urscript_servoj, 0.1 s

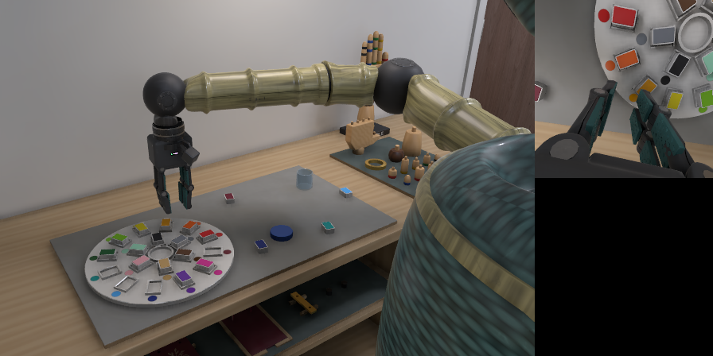R joints 99 11 88 86 99 90 -103, 741 169 71, 0 1 -100, 3 100 1, 32. Torso joints 471. Camera -166 452 578, 78 -44 -44, -49 -87 0
servoj([1.7221, 0.1956, 1.5346, 1.5070, 1.7214, 1.5662, -1.8036])
rq_move(183)
set_torso([0.471])

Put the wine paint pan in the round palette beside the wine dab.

servoj([1.7180, 0.2683, 1.5333, 1.5392, 1.7139, 1.5780, -1.7820])
